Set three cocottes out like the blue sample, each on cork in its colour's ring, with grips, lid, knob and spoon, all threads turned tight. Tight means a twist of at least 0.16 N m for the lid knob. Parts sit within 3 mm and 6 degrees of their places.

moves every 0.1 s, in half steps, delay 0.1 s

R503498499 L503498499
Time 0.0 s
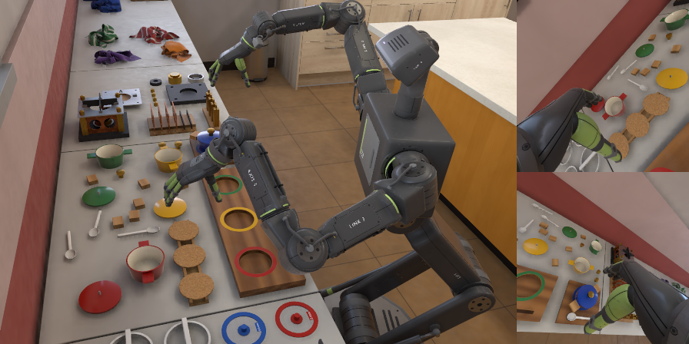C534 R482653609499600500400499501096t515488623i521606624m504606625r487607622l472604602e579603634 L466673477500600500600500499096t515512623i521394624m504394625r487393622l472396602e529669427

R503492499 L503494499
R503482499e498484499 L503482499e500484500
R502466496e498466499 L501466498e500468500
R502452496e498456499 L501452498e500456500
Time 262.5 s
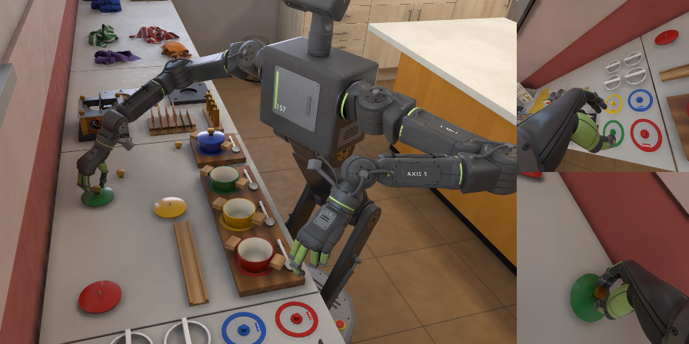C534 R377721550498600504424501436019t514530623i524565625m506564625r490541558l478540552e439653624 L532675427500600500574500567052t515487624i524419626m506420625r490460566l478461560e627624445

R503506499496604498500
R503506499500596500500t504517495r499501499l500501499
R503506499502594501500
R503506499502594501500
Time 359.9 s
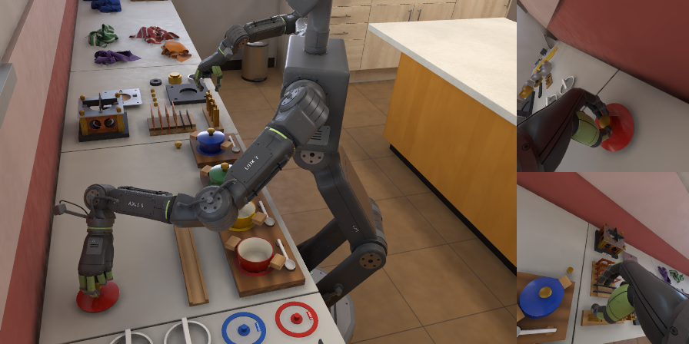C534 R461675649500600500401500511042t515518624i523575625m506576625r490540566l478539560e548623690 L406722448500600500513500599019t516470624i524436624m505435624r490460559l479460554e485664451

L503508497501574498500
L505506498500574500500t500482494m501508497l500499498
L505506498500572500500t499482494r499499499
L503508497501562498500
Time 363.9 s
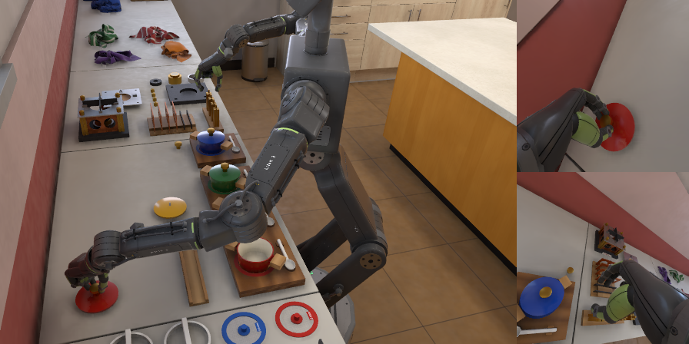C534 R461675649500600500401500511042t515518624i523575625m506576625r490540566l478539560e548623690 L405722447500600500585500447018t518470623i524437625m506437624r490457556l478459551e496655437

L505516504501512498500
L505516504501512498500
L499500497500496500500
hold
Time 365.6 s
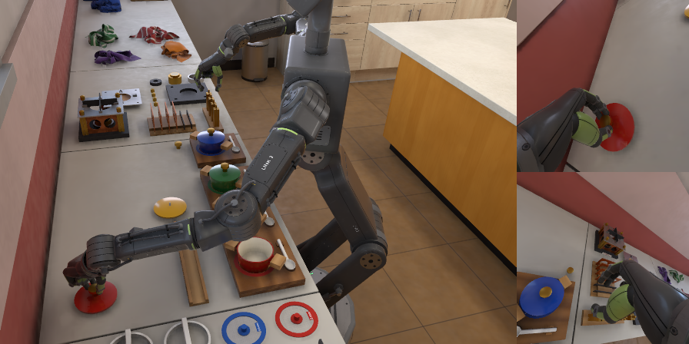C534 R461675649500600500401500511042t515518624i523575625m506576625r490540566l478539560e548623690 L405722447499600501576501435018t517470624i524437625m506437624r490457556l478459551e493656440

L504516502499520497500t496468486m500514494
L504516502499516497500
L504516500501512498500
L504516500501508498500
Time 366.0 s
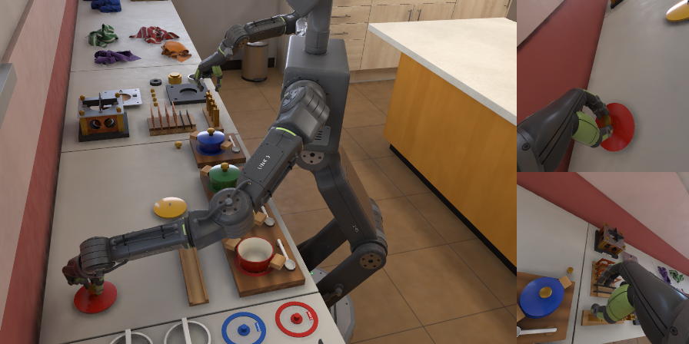C534 R461675649500600500401500511042t515518624i523575625m506576625r490540566l478539560e548623690 L405722447500600501569501428018t517470624i524437625m506436624r490457556l478459551e490657442

L504516500499508497500
L504516500499510497500
hold
L504516500500506500500t495468486
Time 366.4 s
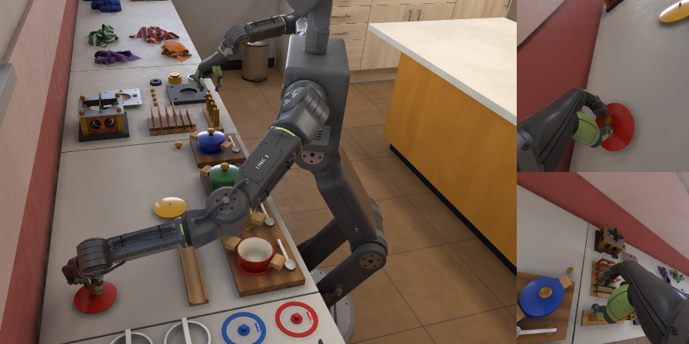C534 R461675649500600500401500511042t515518624i523575625m506576625r490540566l478539560e548623690 L405722447500600501566501425018t517470624i524437625m506437624r490457556l478459551e488657443

hold
hold
L503504499
L504502500t494473489i498513496m500512496
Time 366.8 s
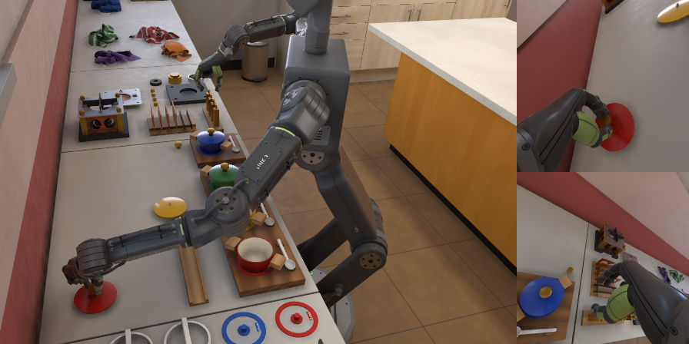C534 R461675649500600500401500511042t515518624i523575625m506576625r490540566l478539560e548623690 L405721447500600501565501424018t516470624i524437625m506436625r490457556l478459551e488657443

L507492503t494476491i498512496m500511496
L511476509501506498500t495479492i498510497m500510496
L528462530500516500500t499480493i499508497m500511496
L546452553500528500500t505482495i499506498m499513495
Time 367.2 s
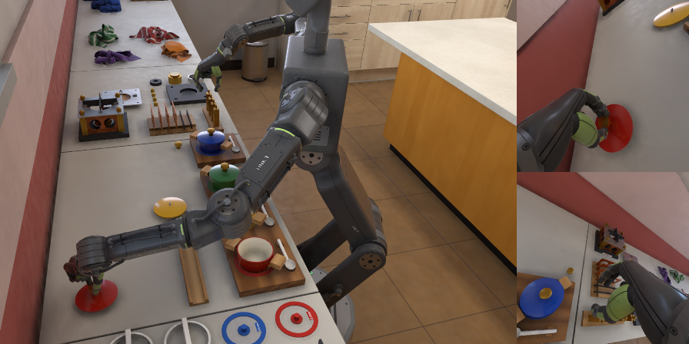C534 R460675648500600500401500511042t515518624i523575625m506576625r490540566l478539560e548623690 L407718449500600501561500421018t505469622i524439624m507433626r490457556l478459551e492655440

L562454567500536500500t508484496
L568454574500538500500
L569460576500540500500t507483495i498505498m499512495
L569462576501540498500m499511496
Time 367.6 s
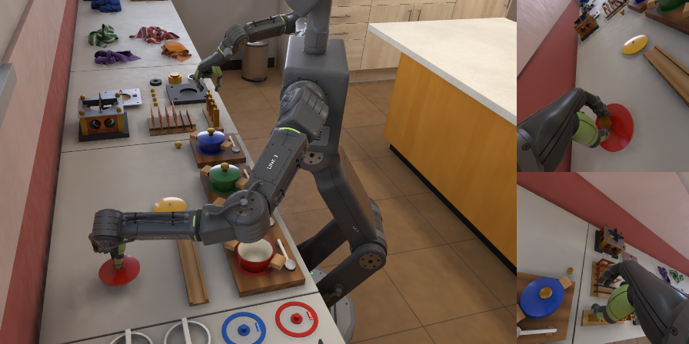C534 R461675648500600500401500511042t515518624i523575625m506576625r490540566l478539560e548623690 L420710463500600499540499408019t510471624i524438624m507434625r490457556l478459551e499652435

L569464576501540498500
L568464578502542501500e509480489
L571462577502542501500
L569462576501540498500t504483495m500510496
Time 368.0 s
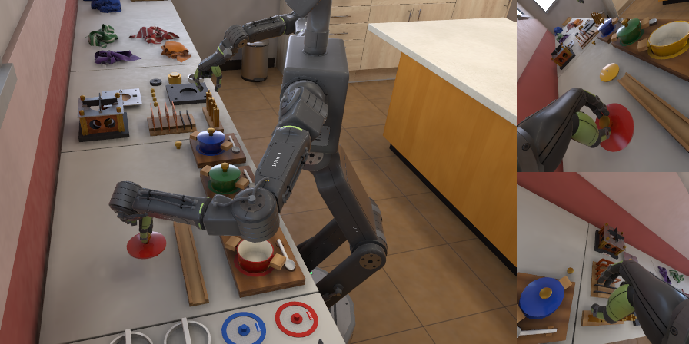C534 R461675648500600500401500511042t515518624i523575625m506576625r490540566l478539560e548623690 L436703481500600499506499400020t512471624i523437625m506434625r490457556l478459551e503647431

L569464576501540498500
L568464578500540500500
L566464573500538500500
L561466569501536498500
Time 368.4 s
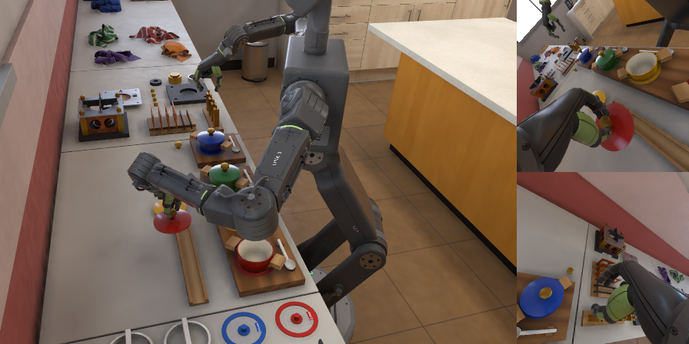C534 R461675648500600500401500511042t515518624i523575625m506576625r490540566l478539560e548623690 L451696498500600498476498403020t514471624i523437625m506435625r490457556l478459551e502648432

L550474555501530498500
L538480539503520499500
L521488518502510501500
L507494505500504500500
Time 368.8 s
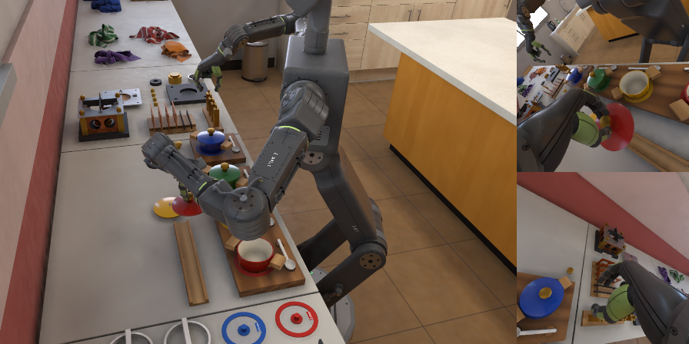C534 R461675649500600500401500511042t515518624i523575625m506576625r490540566l478539560e548623690 L459692507500600499461499408020t514471624i523437625m506435625r490457556l478459551e498650434

hold
hold
Lt503483495
B499500506
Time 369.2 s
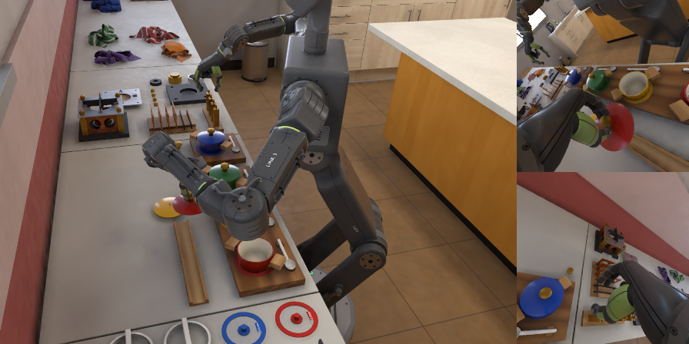C534 R461675648500600500401500511042t515518624i523575625m506576625r490540566l478539560e548623690 L459692507500600499460499408020t514471624i523437625m506435625r490457556l478459551e498650434

B497499520
Li499508498 B495499537
B493499551
B491498561
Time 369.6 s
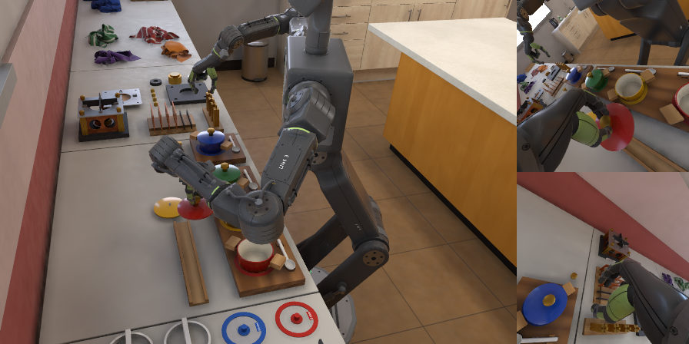C534 R455675642500600500400500503042t515518624i523575625m506576625r490540566l478539560e542623690 L465692501501600498467499406020t515471624i524436625m506435625r490457556l478459551e506650432

B490498567
B490498569
B490498565
B491498558
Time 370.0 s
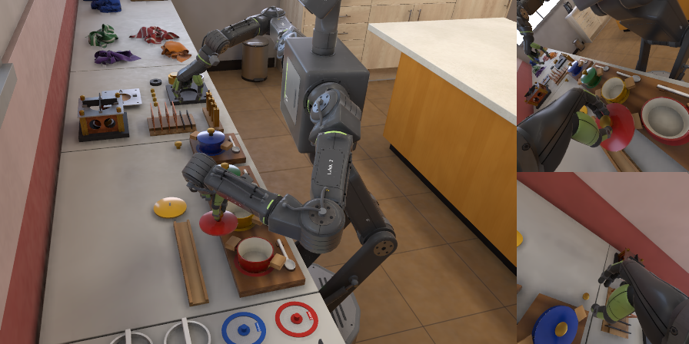C534 R443675619500600500402500481042t515518624i523575625m506576625r490540566l478539560e514623685 L484692484501600499489499401020t515471624i524437625m506435625r490457556l478459551e543650426

B493498549
B495499535
B497500519
hold
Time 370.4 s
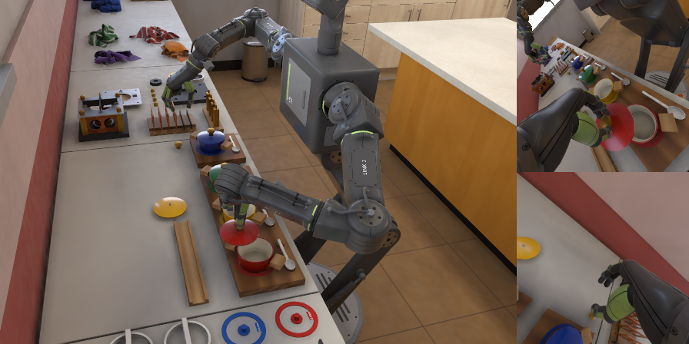C534 R439675608500600500405500470042t515518624i523575625m506576625r490540566l478539560e502624681 L495692478501600499501499400020t515471624i524437625m506435625r490457556l478459551e560650427

hold
hold
hold
hold
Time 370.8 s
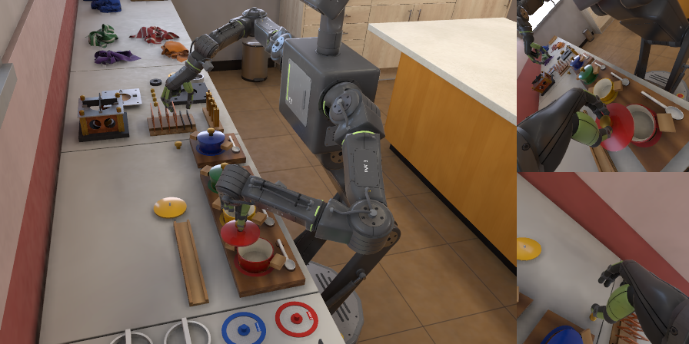C534 R439675607500600500405500470042t515518624i523575625m506576625r490540566l478539560e502623681 L495692477501600499501499400020t515471624i524437625m506435625r490457556l478459551e560650427

L515508500
L529520498
L537528496501500503500
L536532498
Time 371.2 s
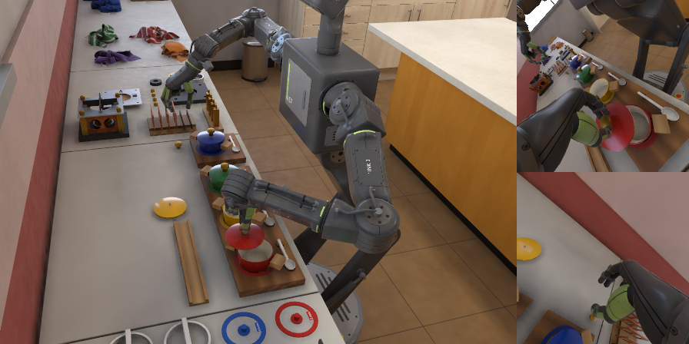C534 R439675608500600500405500470042t515518624i523575625m506576625r490540566l478539560e502623681 L498695477501600499501499400020t515471624i524437625m506435625r490457556l478459551e563649426

L534534498501500503500
L529532498
L518526499
L508520501
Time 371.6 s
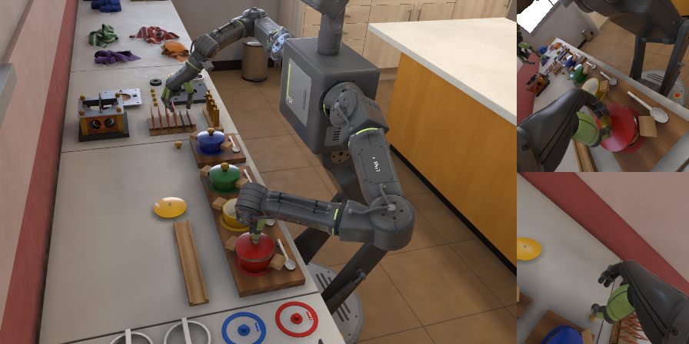C534 R439675607500600500405500470042t515518624i523575625m506576625r490540566l478539560e502623681 L505704477499600500501500400020t515471624i524437625m506435625r490457556l478459551e571646426

L502510501
hold
hold
L502496501
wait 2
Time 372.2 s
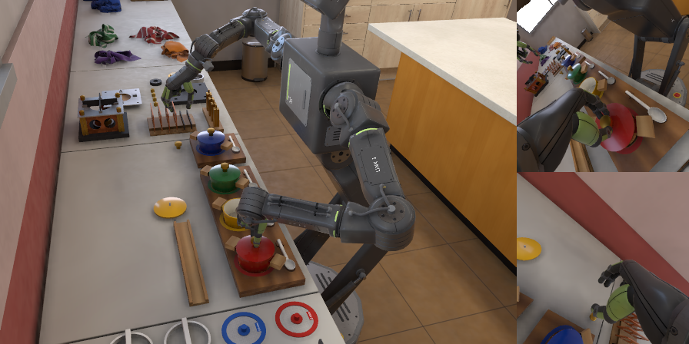C534 R439675607500600500405500470042t515518624i523575625m506576625r490540566l478539560e502623681 L505705477499600500501500400020t515471624i524437625m506435625r490457556l478459551e571647426

hold
R499504506500492500500t500498500i500502500m500502500 L502500501t501490497i499505498m500506498
R497512512500480500500 Lt500498500i500501500m500501500
R496522518500468500500 L500500500t500502500i500498500m500498500
R496530524500458500500 Lt500503500i500496500m500496500
